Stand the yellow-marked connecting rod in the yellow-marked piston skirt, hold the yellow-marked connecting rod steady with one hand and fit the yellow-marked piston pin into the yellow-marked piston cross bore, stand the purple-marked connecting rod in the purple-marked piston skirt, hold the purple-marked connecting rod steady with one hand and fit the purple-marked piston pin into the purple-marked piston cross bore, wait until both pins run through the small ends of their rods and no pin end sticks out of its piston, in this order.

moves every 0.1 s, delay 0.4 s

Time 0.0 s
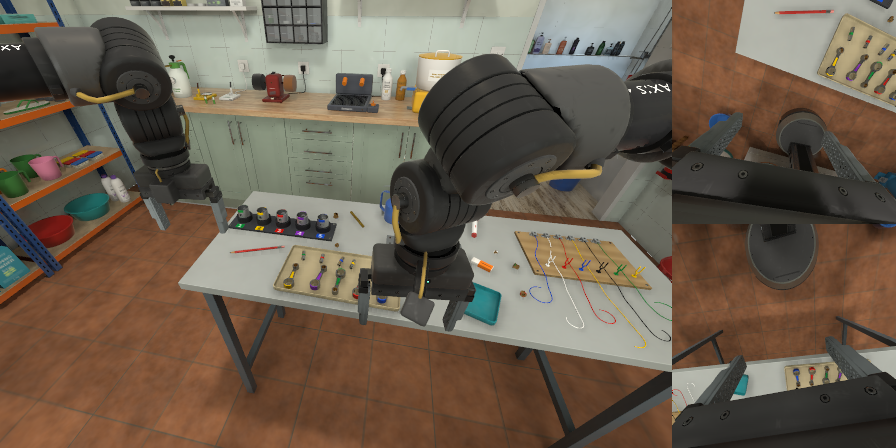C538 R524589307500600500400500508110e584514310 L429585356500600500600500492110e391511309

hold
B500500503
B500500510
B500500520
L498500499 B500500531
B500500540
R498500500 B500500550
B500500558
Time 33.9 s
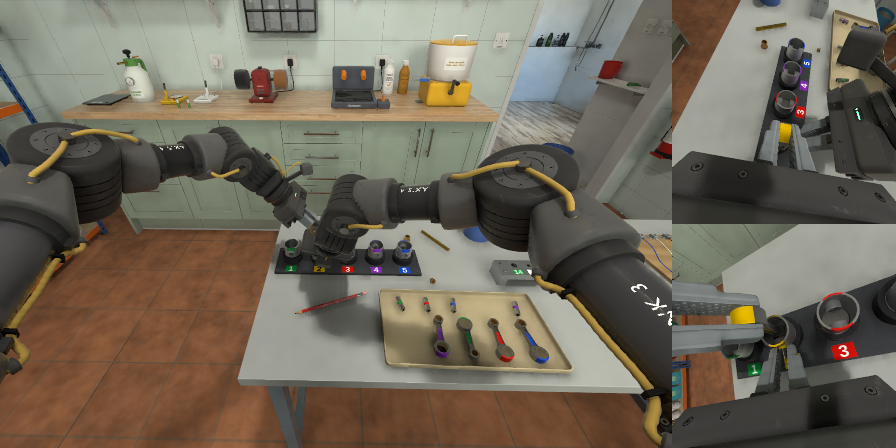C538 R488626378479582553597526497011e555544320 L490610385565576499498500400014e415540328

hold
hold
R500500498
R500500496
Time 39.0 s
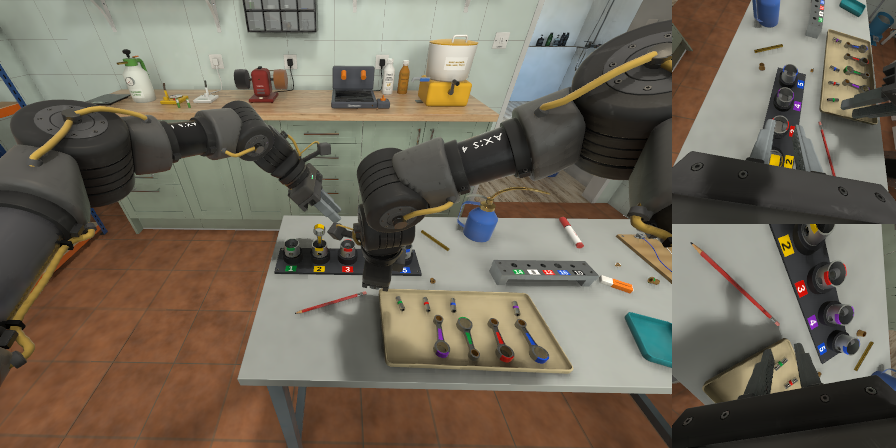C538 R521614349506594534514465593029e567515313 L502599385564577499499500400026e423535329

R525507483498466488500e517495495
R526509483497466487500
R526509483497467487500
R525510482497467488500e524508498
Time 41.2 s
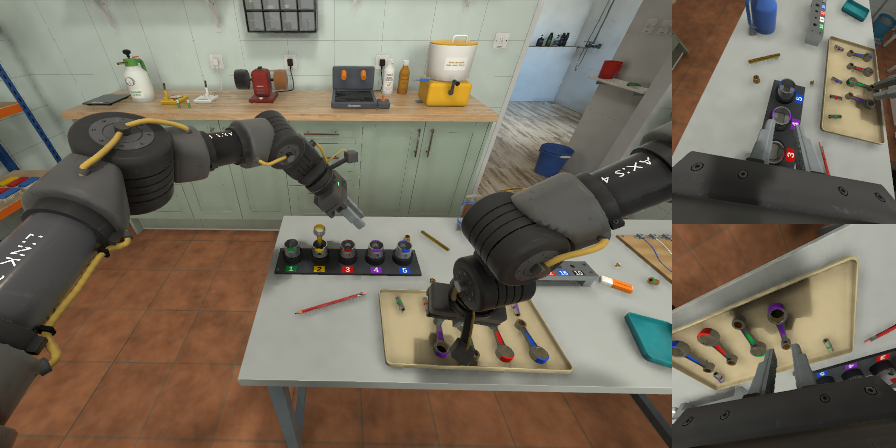C538 R553621328506594533402500518022e595515307 L514602384564577499499500400026e433538330

R500513499501500500500
R500507499
hold
hold
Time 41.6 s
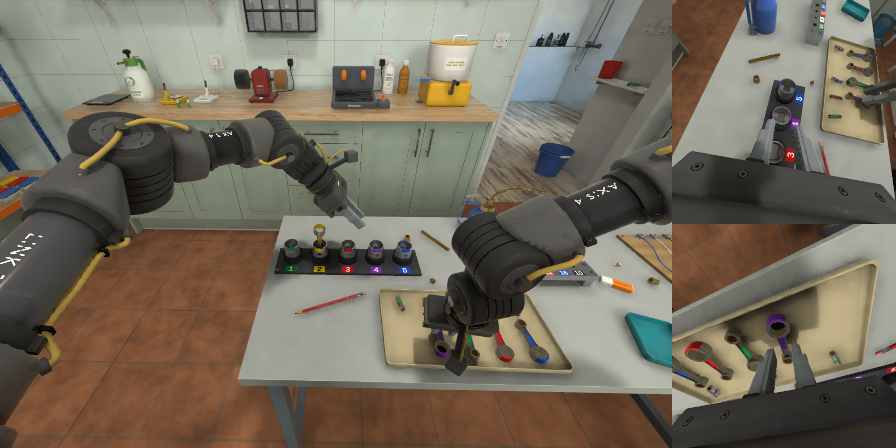C538 R553628328506594533402500518022e595525311 L514602384564577500499500400026e433538330

hold
R500500500500500500484
hold
hold
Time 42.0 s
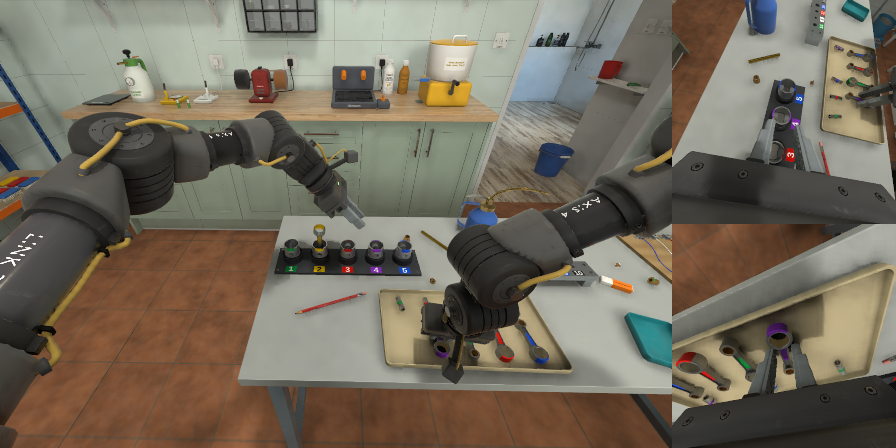C538 R553633328506594534402500518022e595528312 L514602384564577499499500400026e433538330

hold
hold
hold
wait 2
R500496500
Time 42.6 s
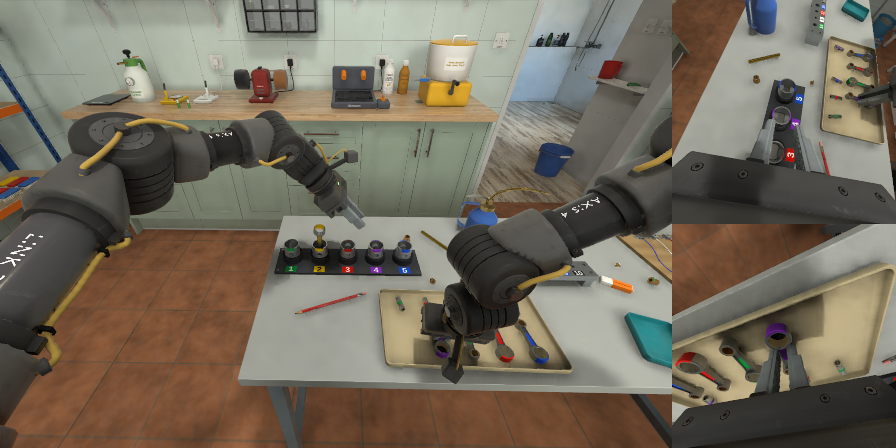C538 R553633328506594534402500518012e595528312 L514602384564577499499500400026e433538330

R500491501
R499481502501502501500
R498474504502506502500
R495473509505514505500
R492478515508521509500
R490484521510527513500
R489487524512530515500
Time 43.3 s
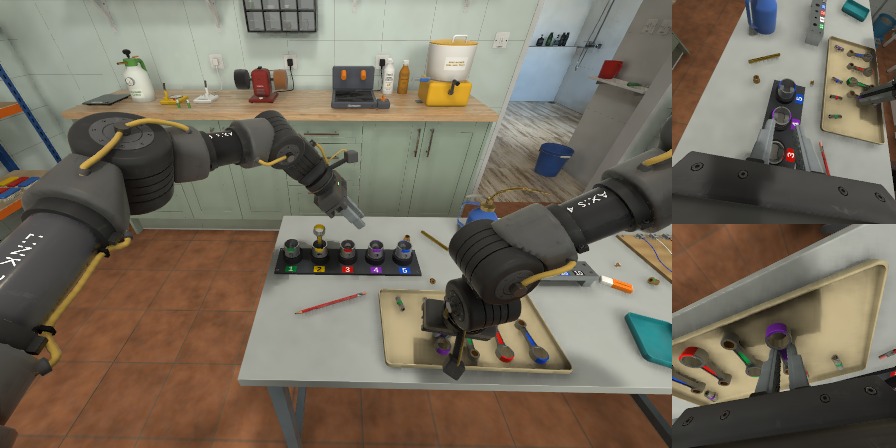C538 R553630328506594534402499518011e595526311 L514602384564577499499500400026e433538330

R489487524512531516500e487495502
R488486524513531518500e486495502
R488486524513530519500e488496502
R488487524512529520500e489499503
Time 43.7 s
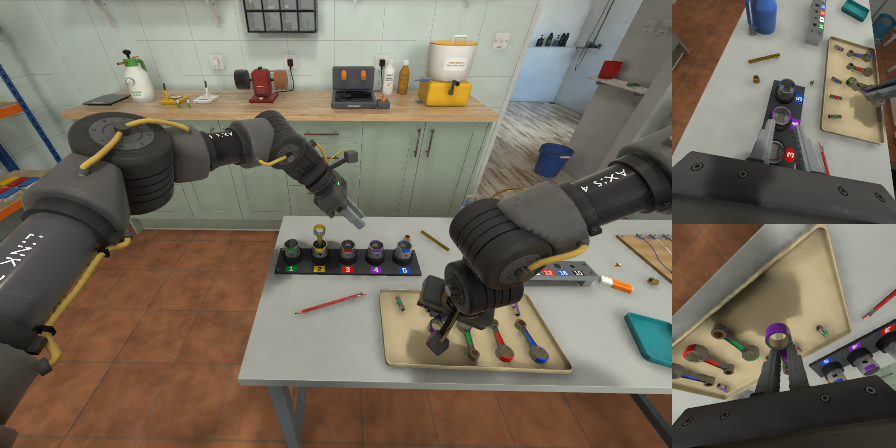C538 R550621334505591541410486542011e594520310 L514602384564577500499500400026e433538330

R489489523512528521500
R489490523512527522500
R489490523512527523500
R489490523512526523500
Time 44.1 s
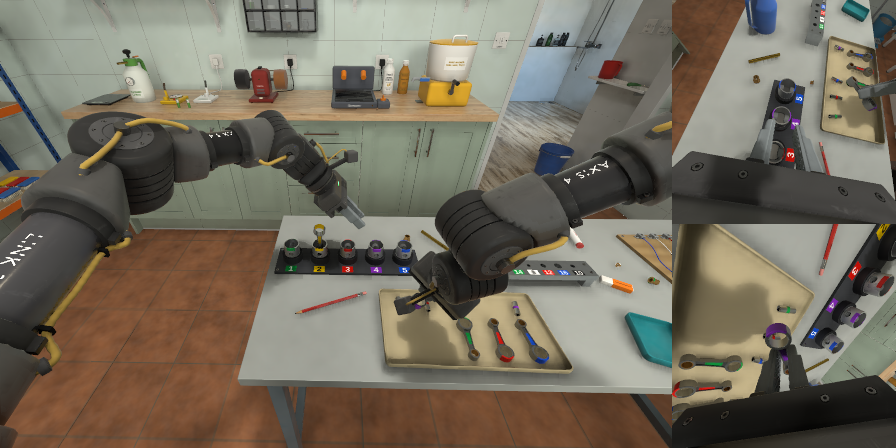C538 R546616344505584554441459570011e589518311 L514602384564577499499500400026e433538330

R488491523512526525500
R488492523512524526500
R489492524512524527500
R489492523512523527500
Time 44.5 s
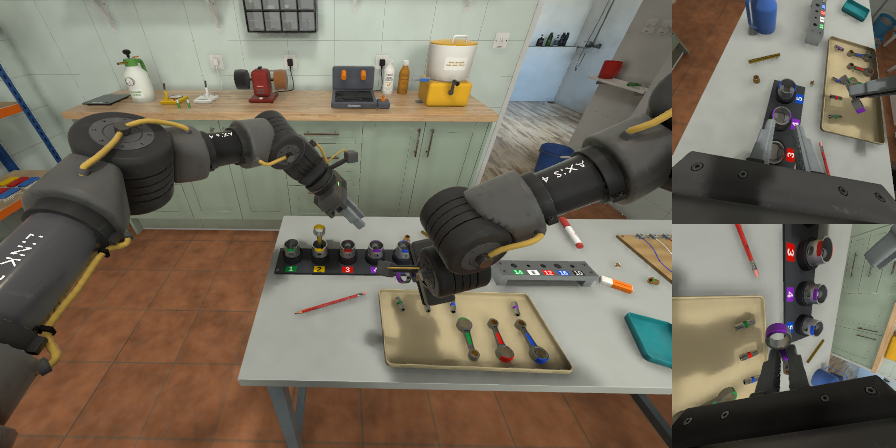C538 R542612352504577564479438576011e585520312 L514602384564577499499500400026e433538330

R489493523512522528500e491513506
R488494523512520529500e493513505
R488496523512519530500
R489496523511518530500
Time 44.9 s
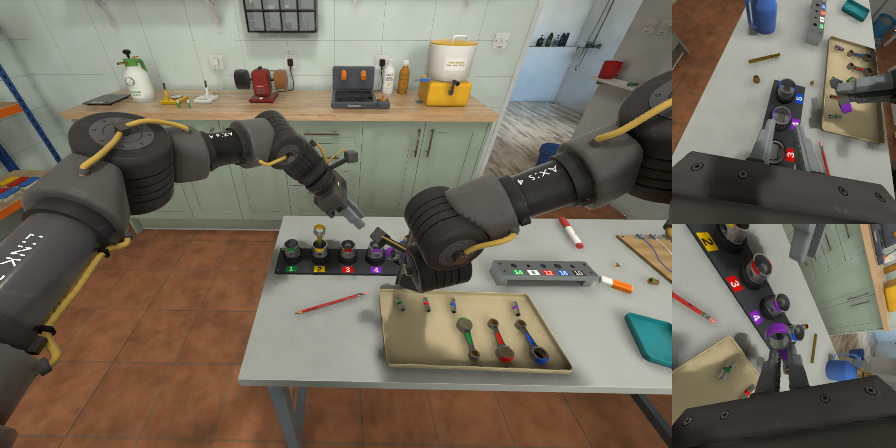C538 R537609362503566575533428561011e582523314 L514602384564577500499500400026e433538330

R489496523511517531500
R489495523511516532500
R489495521511515531500
R490495519510513529500e501521504
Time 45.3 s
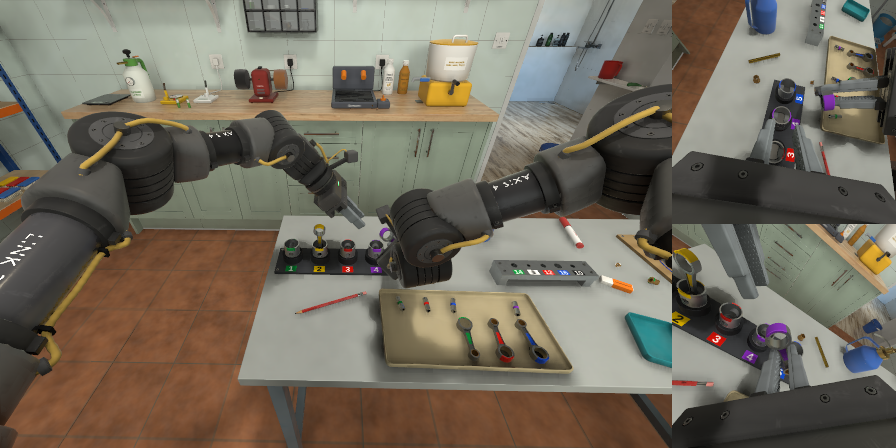C538 R532606371502554584574442535011e579528316 L514602384564577500499500400026e433538330

R492499515508509523500e501517504
R495505510506506516500e501514502
R498513505503503508500
R499517501
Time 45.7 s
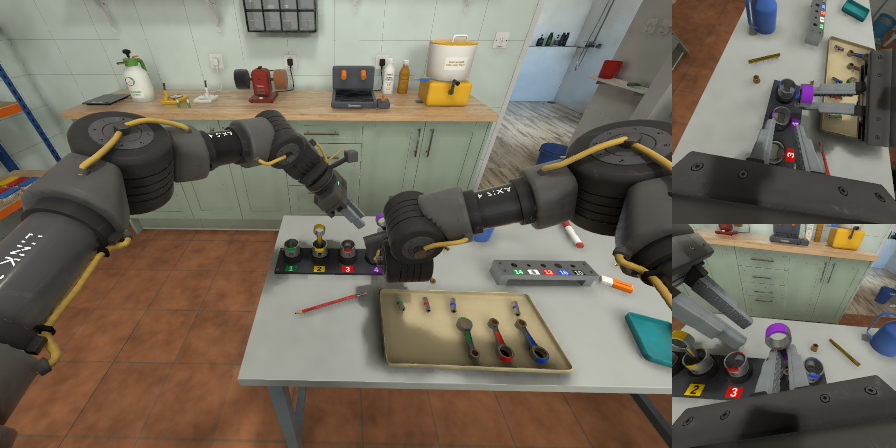C538 R528604381501542591597477510011e579538318 L514602384564577500499500400026e433538330

R500514500
R500509499
hold
R500501499
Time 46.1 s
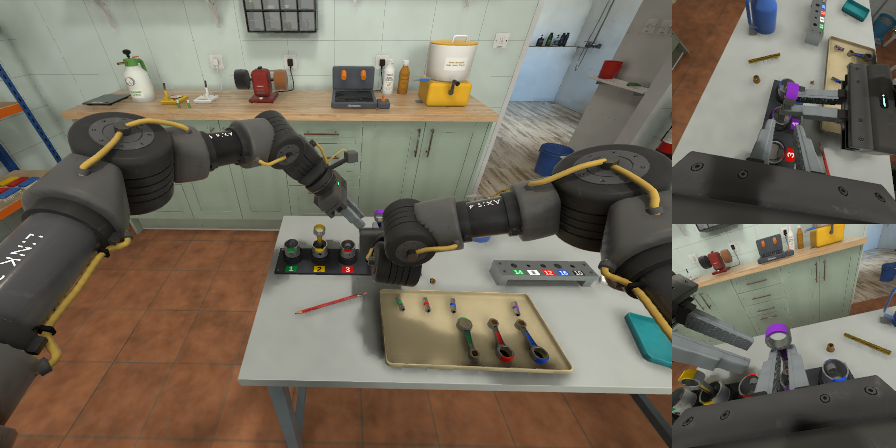C538 R525607385501535594600500498011e579544319 L514602384564577500499500400026e433538330

hold
hold
hold
R500500499
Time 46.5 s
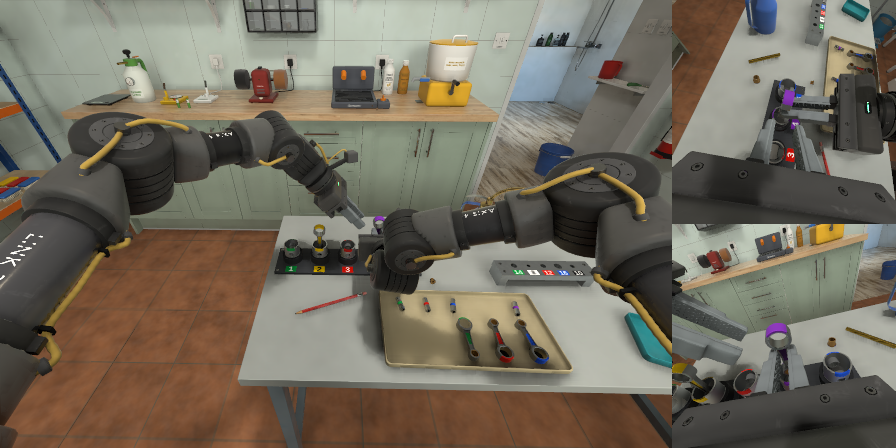C538 R525611385501535594600500498011e578546320 L514602384564577499499500400026e433538330

R500502499501500500500 L500500500
R500504499 L501501500
R500507500 L504503500
R499509500 L508505500
R500510500 L515508500
R500510500 L520511500
R500509500 L523513499
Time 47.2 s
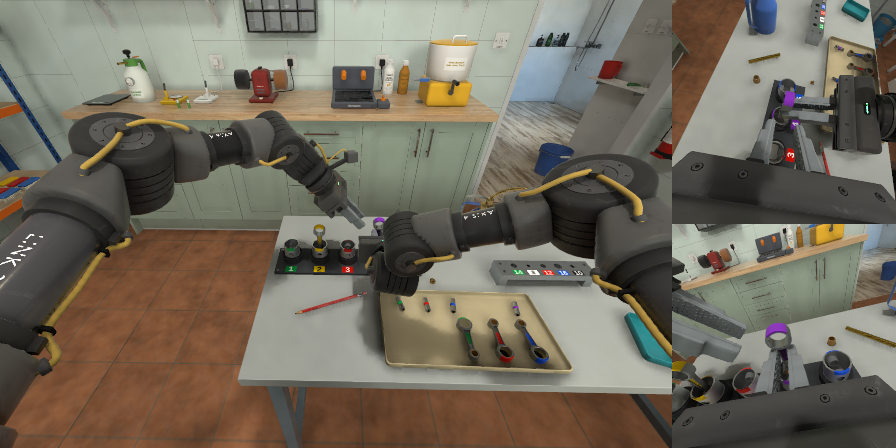C538 R525611385501534594600500499011e578547320 L514602384564577500499500400026e433538330

R500507499 L522513499
R500504499 L517510499
L511506500
L506503500
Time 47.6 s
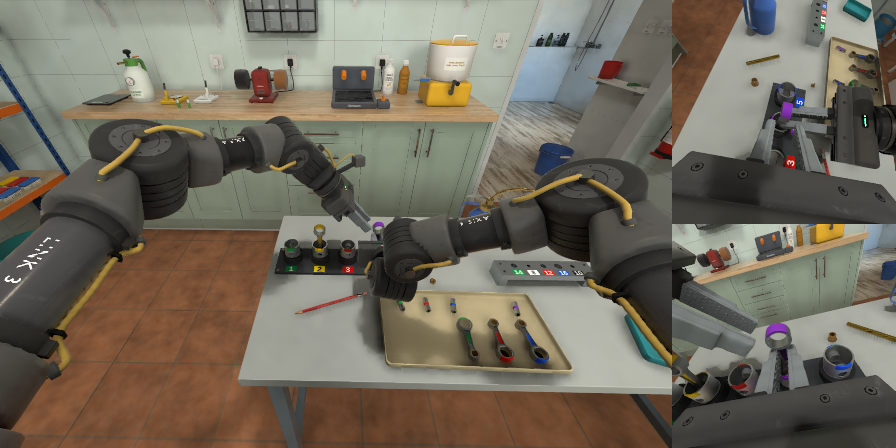C538 R525615385501534594600500499011e577548320 L519605385564577499499500400026e438541330

hold
hold
hold
L500500500500500500483
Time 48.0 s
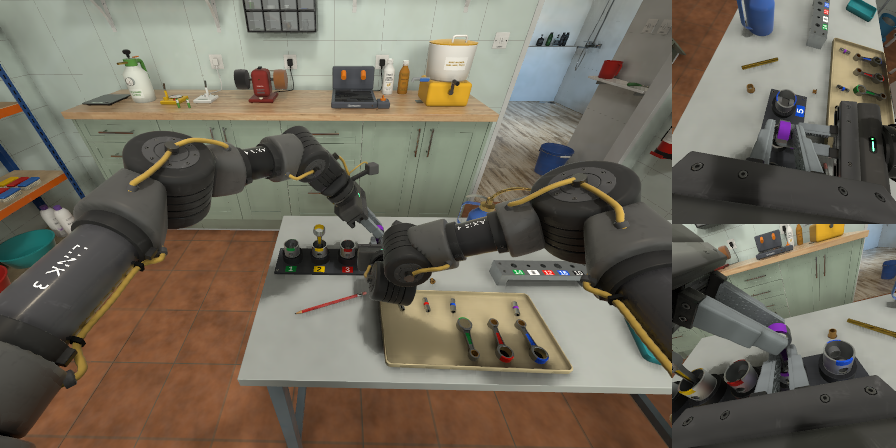C538 R525618385501534594600500499011e576549320 L526610384564577499499500400026e445544330

hold
hold
hold
hold
hold
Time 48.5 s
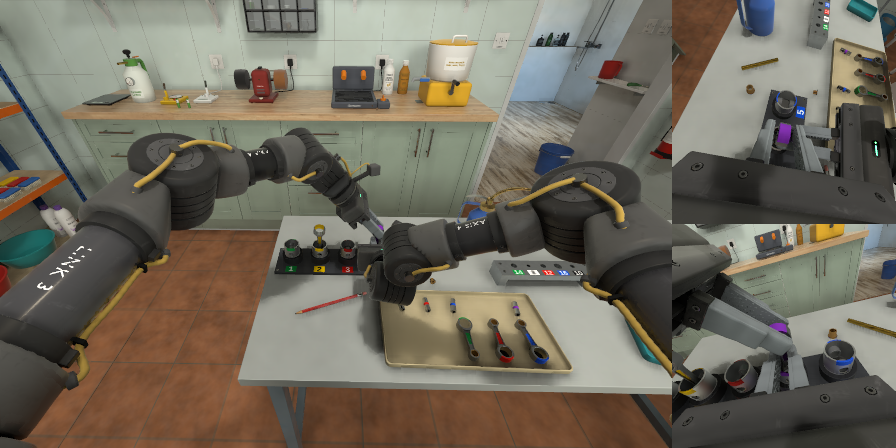C538 R525617385501534594600500499011e576549320 L527610385564577499499500400024e445545330

hold
hold
R500499500500500500515
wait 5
L500499499
hold
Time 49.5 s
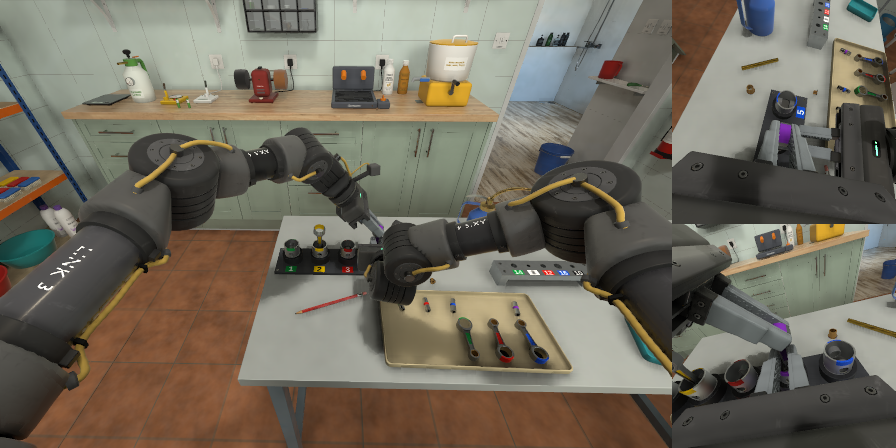C538 R525617385501534594600500499011e576549320 L527610385564577499499500400014e446545330

hold
hold
R500500497
R500498494
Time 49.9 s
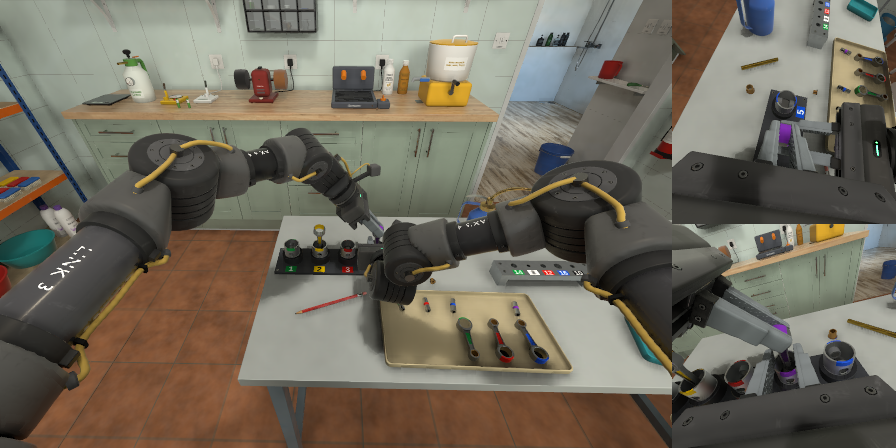C538 R525617385501534594600500499026e576549320 L527610384564577499499500400014e446545330

R503494486498500500500
R510489476496501501500e518513497
R522486470491502501500e522506496
R535486469486503501500e521480496
R546487470483504501500e525451490
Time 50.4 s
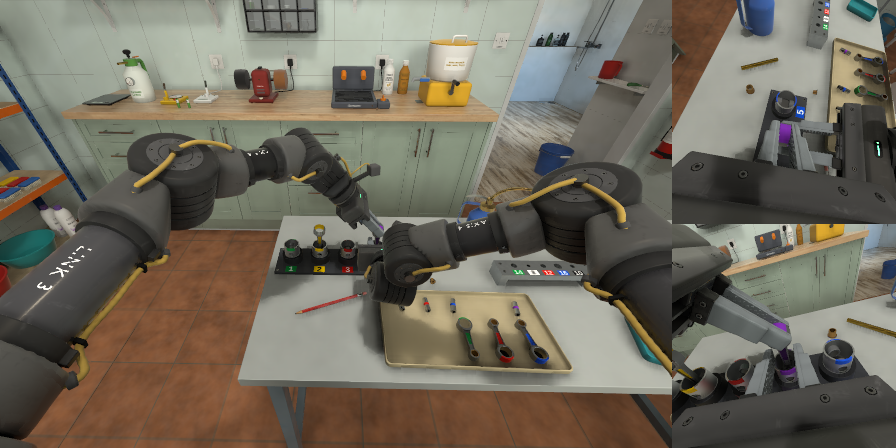C538 R525617384501534594600500499026e577550320 L527610384564577499499500400014e445545330

R551488471481506500500e528437484
R554492470479507500500e537443478
R553496470478507500500e544462475
R554501469478507500503e547478474
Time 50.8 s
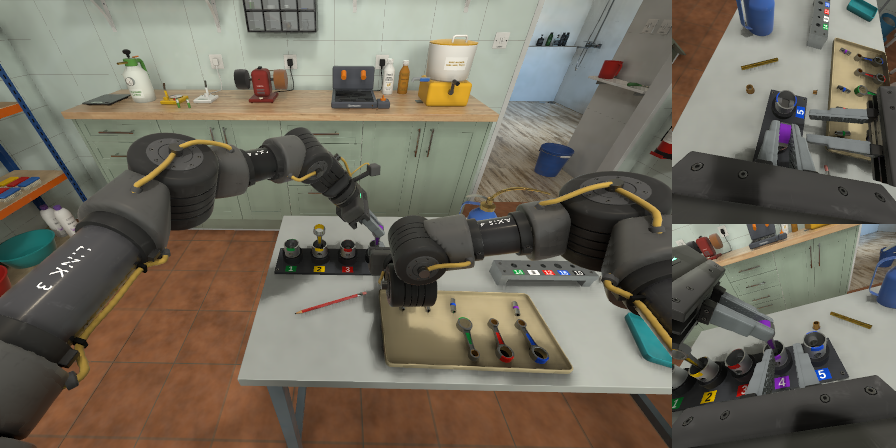C538 R532613374502545589600501497026e585550319 L527610384564577499499500400014e445545330

R553505469479506500500e547488473
R553508469481506500500
R552511470485506501500
R551515472490506501500
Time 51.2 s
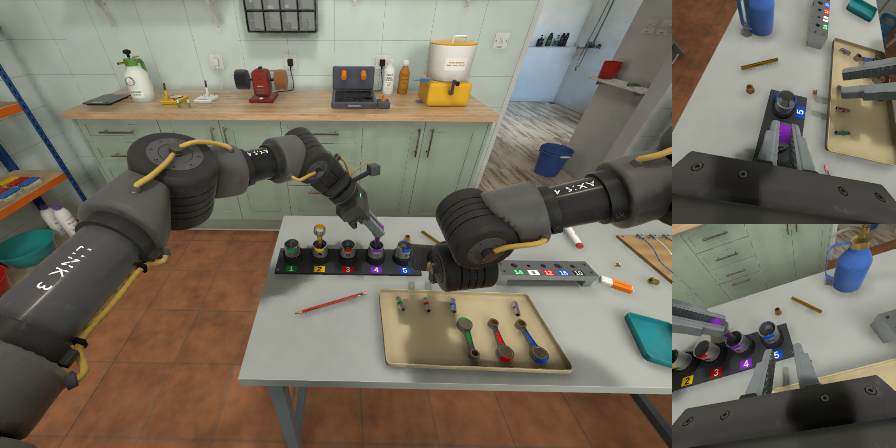C538 R550609364507564577600501490026e599530311 L527610384564577499499500400014e446545331

R551519473495505502500
R549521474499504502500
R546520476500504502500e543520461
R536515481500503501500e532515467
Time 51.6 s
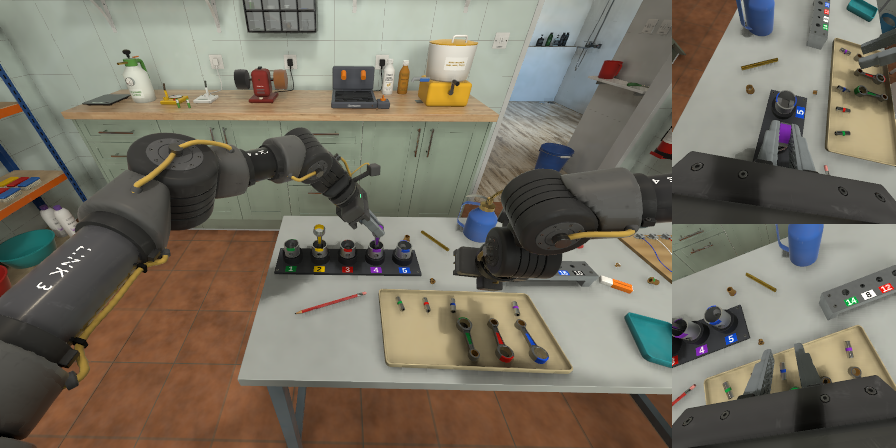C538 R573612351513582555598497482029e617528301 L527610384564577499499500400014e445545330

R522508488501502501500e519509478
R510504494
R503501498500501500500
R501500500
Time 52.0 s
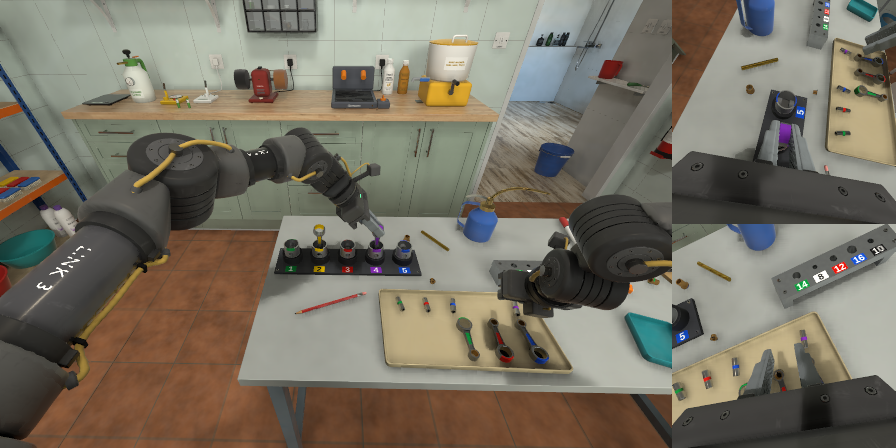C538 R590619341514585551597499476029e635535287 L527610384564577499499500400014e445545330

hold
hold
R500500500500500500493
R500502501
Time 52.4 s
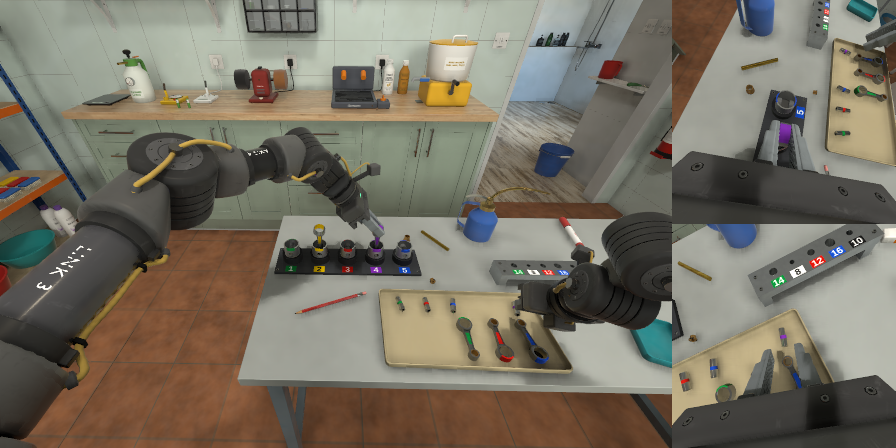C538 R599622337514585551597500474029e640538280 L527610384564577499499500400014e445544330

R500506503
R501511505
R502516508
R503519509
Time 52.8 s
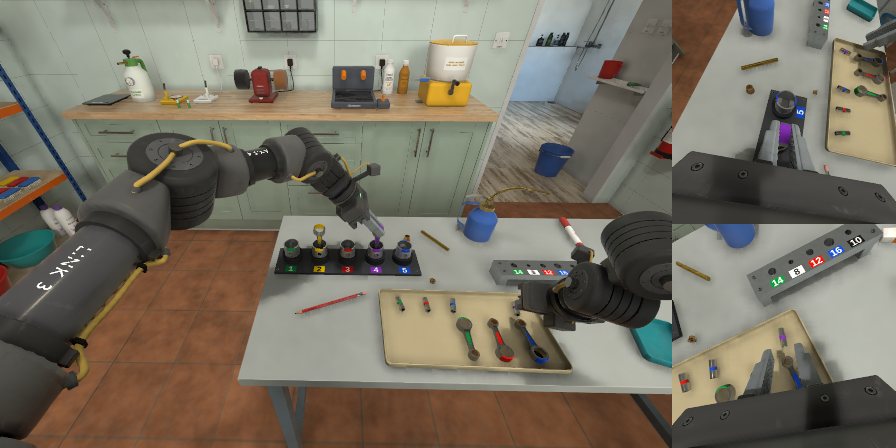C538 R599622337514585551596500473023e640538281 L527610384564577499499500400014e445544330

R502518509
R502515507
R501510505
R500506502
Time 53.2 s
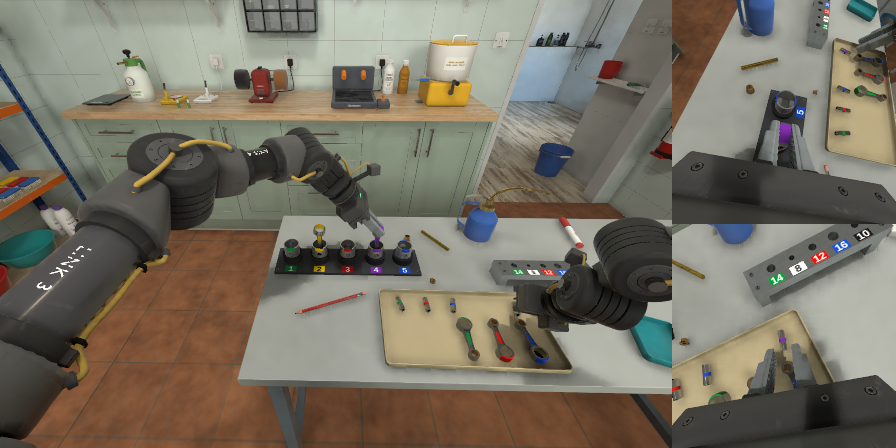C538 R599627340514585551596500473022e640540282 L527610384564577499499500400014e445544330

hold
hold
R500499500500500500484
hold
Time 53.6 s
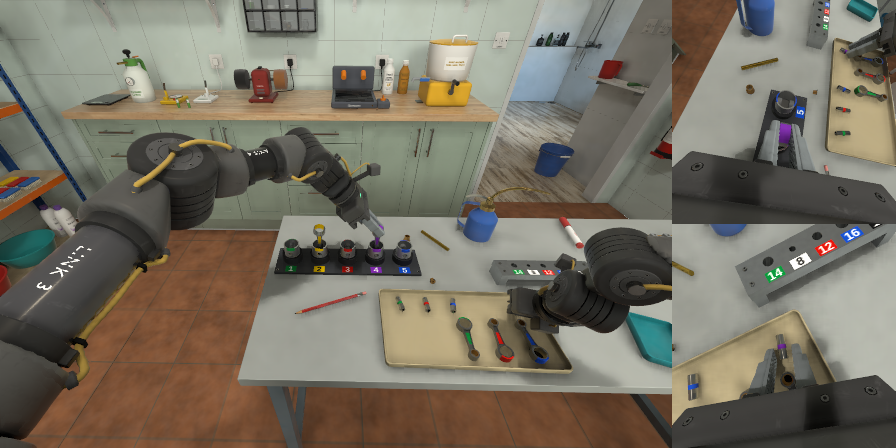C538 R600633342514585551596500473022e640545283 L527610384564577499499500400014e445544330

hold
hold
hold
hold
R500496499
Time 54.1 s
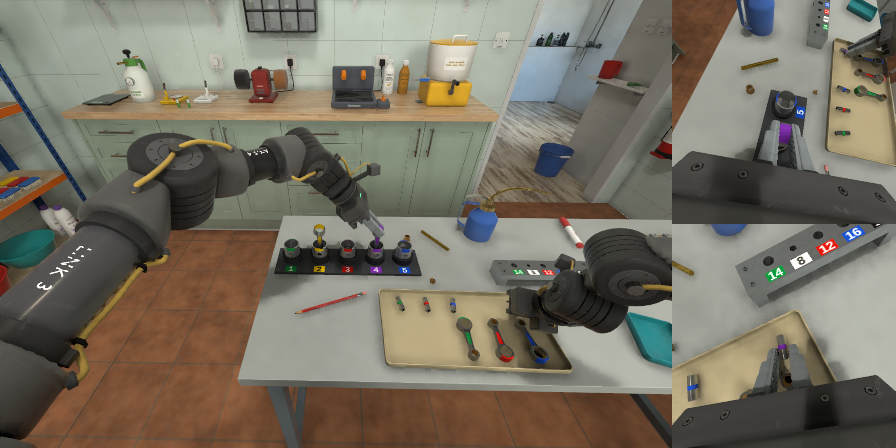C538 R600633343514585551596500473011e640545283 L527610384564577499499500400014e445544330

R499491500
R496482501500499501500
R489475503
R476475507500498502500
R460480512500497504500e478482523
R449488516500495505500e473486528
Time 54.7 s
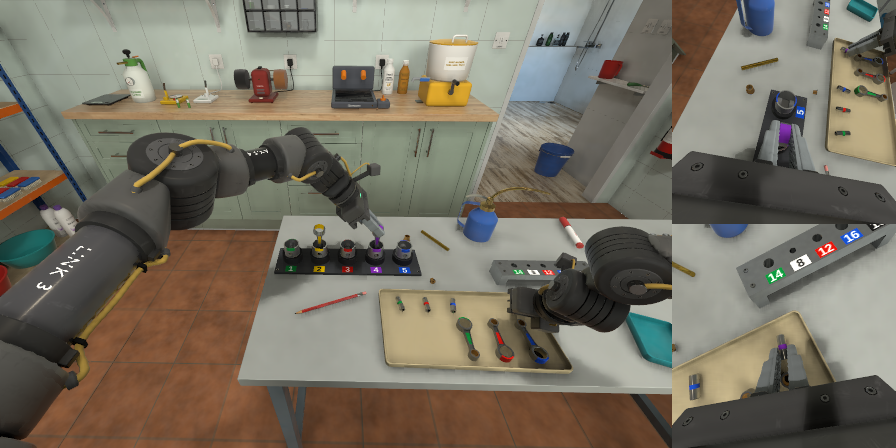C538 R600631342514585551596500473011e640544283 L527610384564577499499500400014e445544330

R443493518501495505500e469491531
R442497517501495506500e468497530
R441498518501495506500
R442499517500495506500
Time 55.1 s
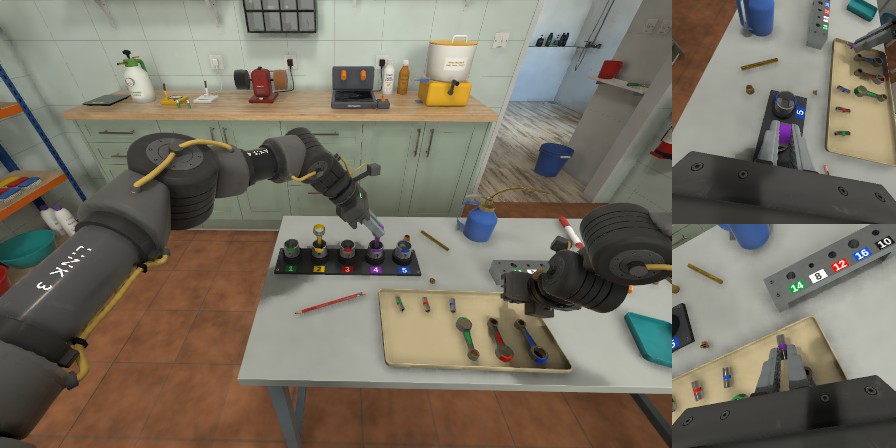C537 R591623345510585551597503476011e636539287 L527610385564577500499500400014e445545331

R441500518501495506500
R442502517501495506500
R442504518502494506500e465508522
R442506517501494506500e465510520
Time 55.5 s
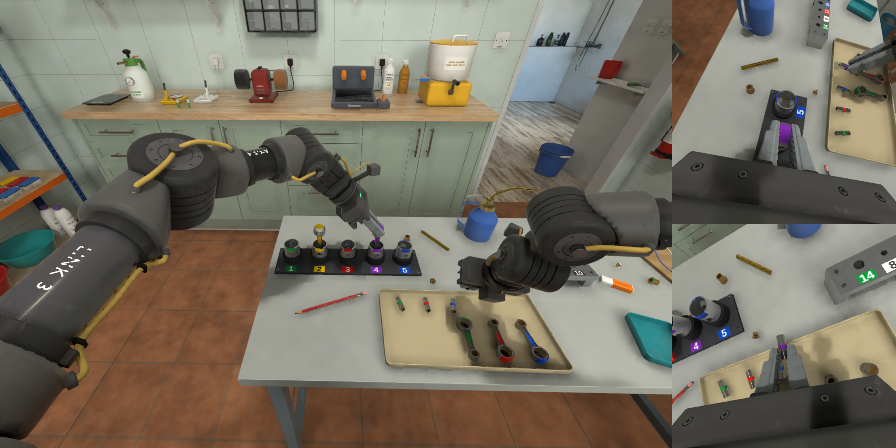C538 R569621352500585552598511483011e622536299 L527610384564577499499500400014e445544330

R445507517502495506500e466512518
R453506516501496505500
R465505516501497504500
R480504517 L500500500
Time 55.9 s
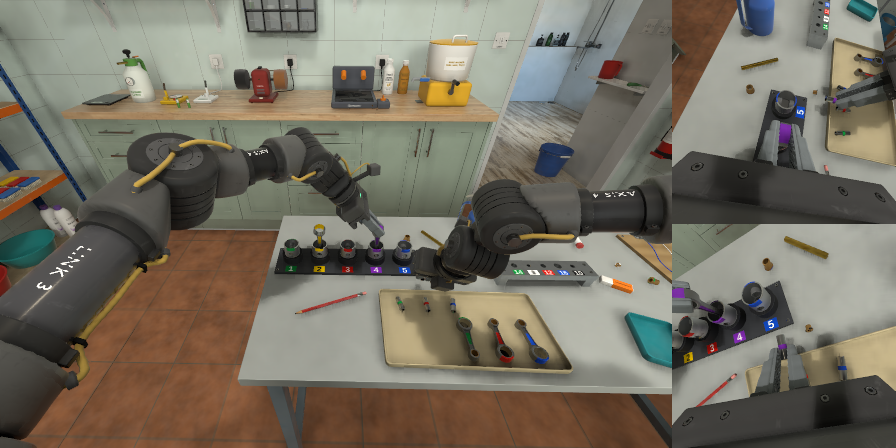C538 R546622359490584553598518490011e608539309 L527610384564577499499500400014e445544330

R493504517
R500503514
R500502509
R500500504
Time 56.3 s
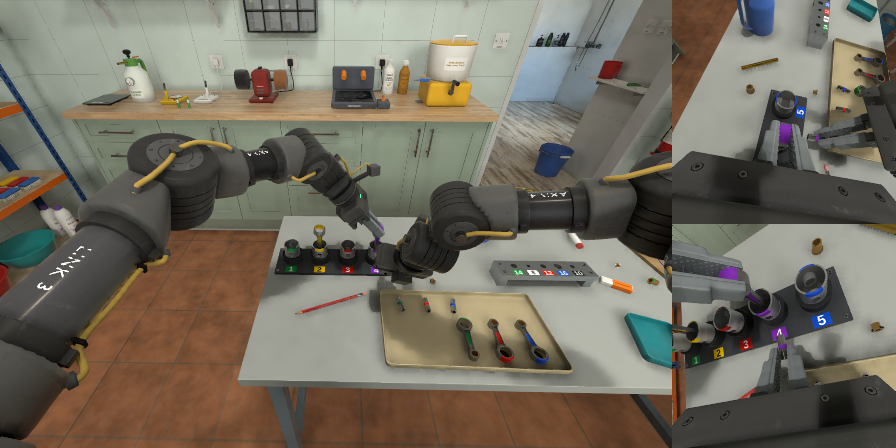C538 R527625366481583553597525496011e596543315 L527610384564577499499500400014e446545330

R500499501501500500500
hold
hold
hold
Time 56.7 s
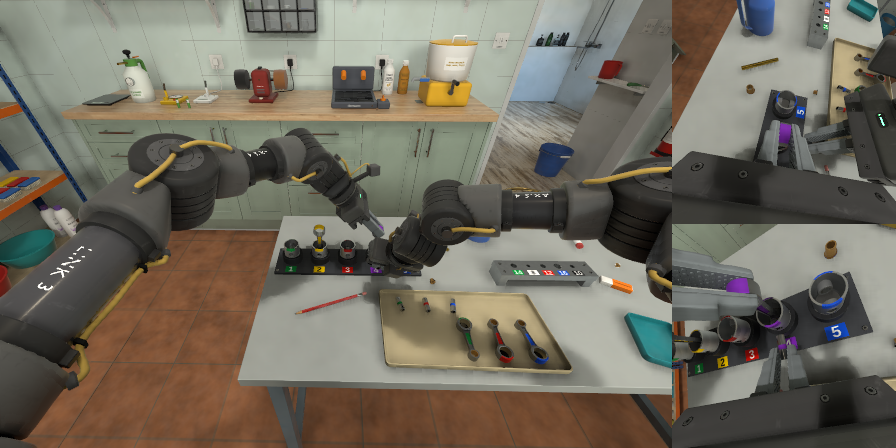C538 R525626371480583553597526496011e593546316 L527610385564577499499500400014e445545330

R500500501
hold
R500500502
R500501503
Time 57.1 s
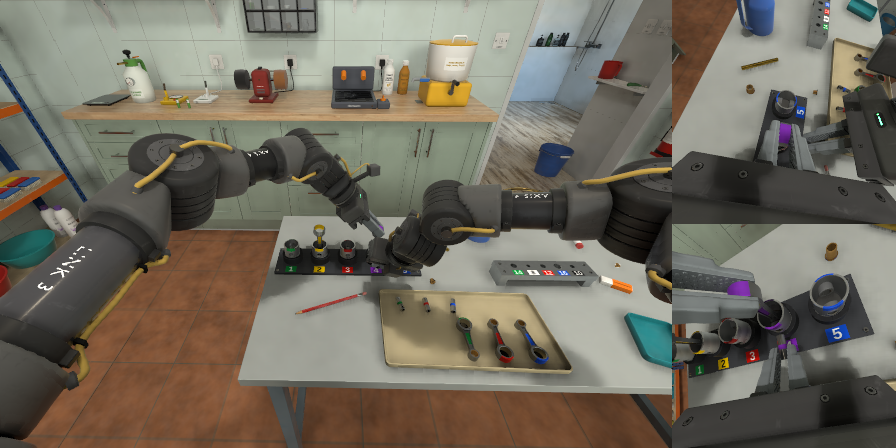C538 R525626372480582553597526496011e594546316 L527610385564577499499500400014e445545330

R500501504
R500500503
R500499503
R500499503
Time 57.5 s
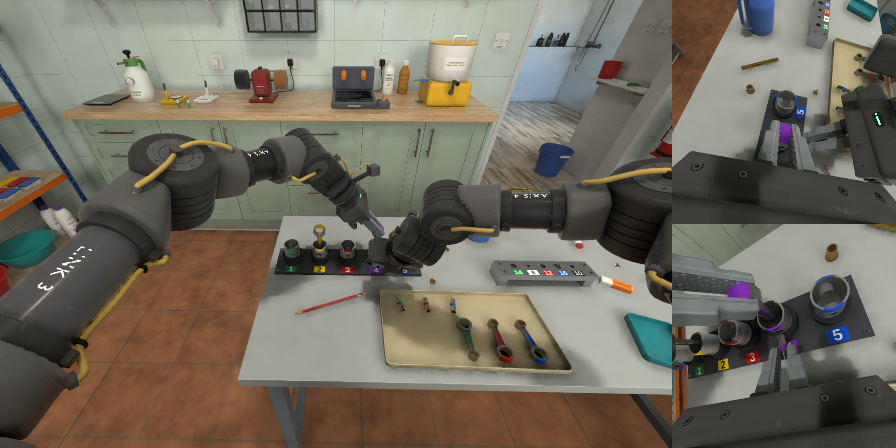C538 R525626372480582553597526496011e593546316 L527610385564577499499500400014e445545330

R500499504
R500500504
R500500505 L500500501
R500500507
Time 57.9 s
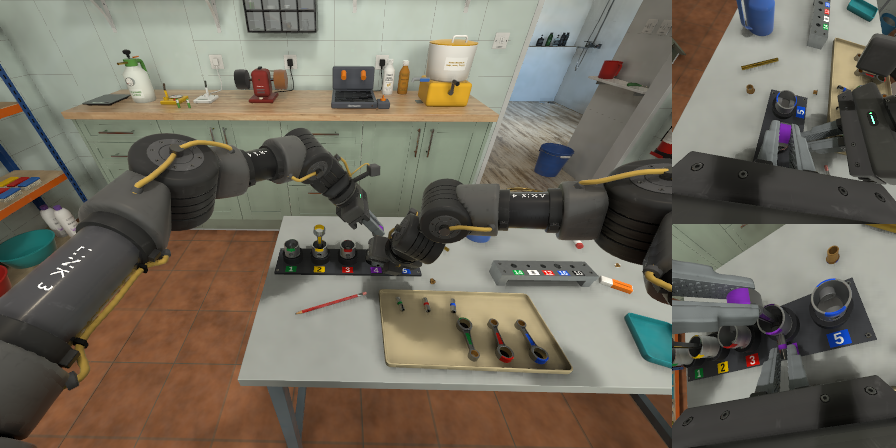C538 R525626374480582553597526496011e593546316 L527610385564577499499500400014e445545330

R501500509
R501500511
R501501510
R501501508
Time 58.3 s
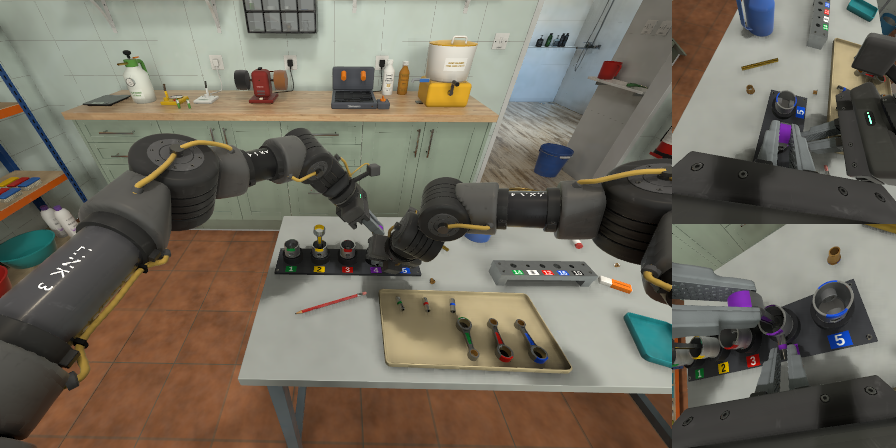C537 R525626374480583553597526497011e593546317 L527610385564577500499500400014e446545331

R501500509
R500501501500500500500 L500501501
R501501500501500500500
hold
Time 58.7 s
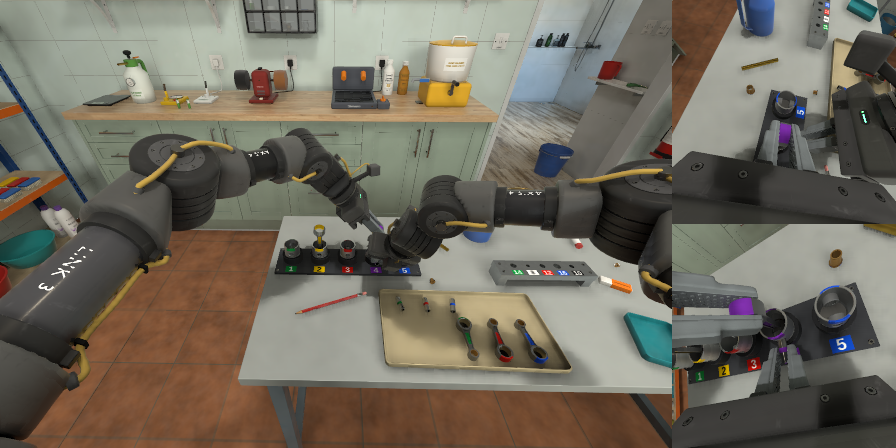C537 R525626376480583552597526497011e592547317 L527610385564577500499500400014e446545331

hold
hold
hold
R501499498501501500500
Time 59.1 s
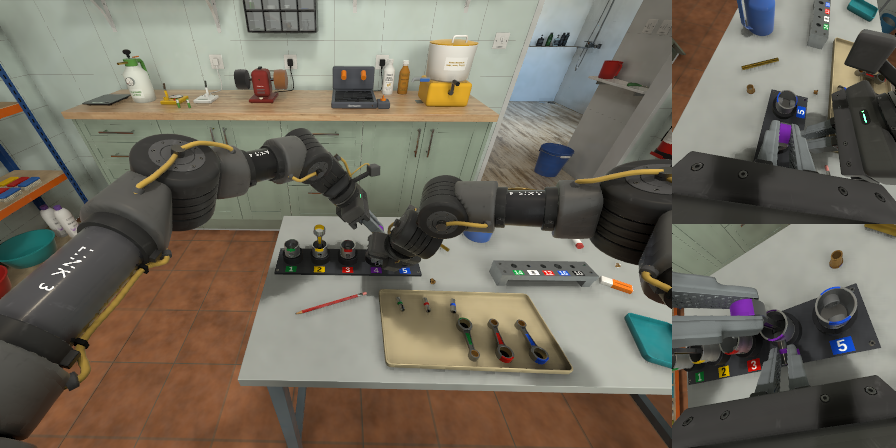C538 R525626376480583553597526497011e592547316 L527611385564577499499500400014e446545330

R501499496
R501500492
R500500488
R500499491
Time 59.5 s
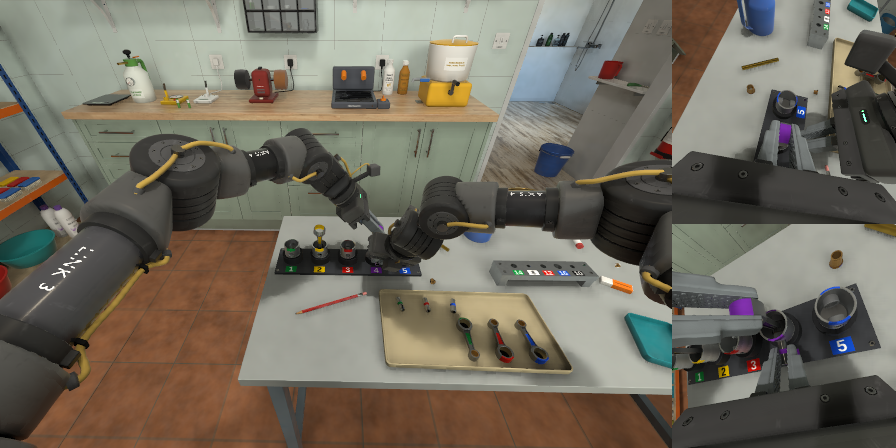C538 R525626376480583553597526497011e593547316 L527611385564577499499500400014e446545330

hold
R500500501
R500500503
hold
